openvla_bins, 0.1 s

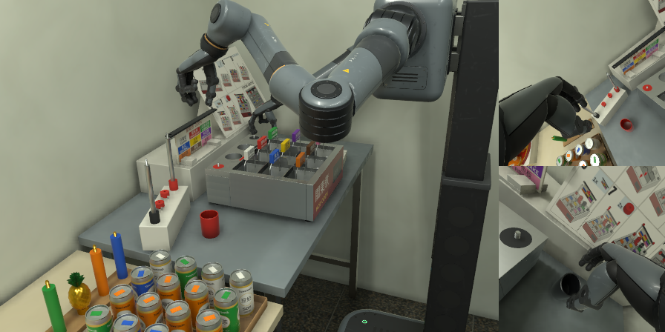R 57 -132 1864, 6 91 41, -90 -12 42, 68, tips 17 4 124, 27 89 125, 6 89 125, -13 40 67. L -120 -165 1183, 5 91 40, 90 13 -41, 28, tips 17 -25 124, 25 -69 124, 6 -69 125, -13 -40 66. Base. Camera 741, -5 -91 -40

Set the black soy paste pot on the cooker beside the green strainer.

128 129 128 128 128 128 181 128 128 128 128 128 128 128 128 128 128 128 128 128 128 128 128 128 128 72 128 128 128 128 128 128 128 128 128 128 128 128 128 128 128
